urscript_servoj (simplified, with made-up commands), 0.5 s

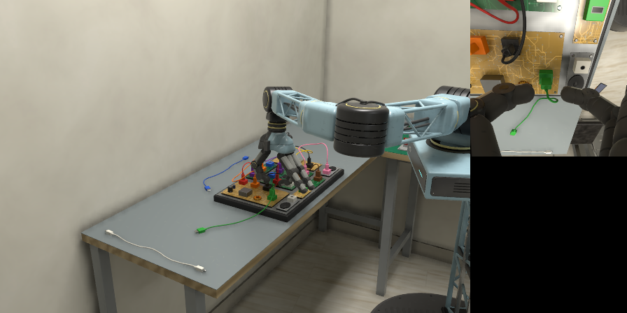R joints -57 83 -88 123 90 92 139, 602 34 87, 2 15 -99, -91 41 4, 34, tips 0 -31 158, 30 117 164, 0 26 160, -30 122 159. Torso joints 499. Base. Camera 443 1474 739, 18 -92 -36, -98 -19 -3
servoj([-0.9957, 1.4525, -1.5431, 2.1436, 1.5688, 1.6101, 2.4278])
rq_move(198)
set_thumb([0.000, -0.031, 0.158])
set_index([0.030, 0.117, 0.164])
set_middle([0.000, 0.026, 0.160])
set_ring([-0.030, 0.122, 0.159])
set_torso([0.499])
set_base([0.000, 0.000, 0.0000])

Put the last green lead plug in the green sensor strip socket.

servoj([-1.0141, 1.4300, -1.6219, 2.1447, 1.4783, 1.6107, 2.4413])
rq_move(199)
set_thumb([0.000, -0.029, 0.158])
set_index([0.030, 0.125, 0.157])
set_middle([0.000, 0.027, 0.160])
set_ring([-0.030, 0.125, 0.157])
set_torso([0.497])
set_base([0.000, 0.000, -0.0006])
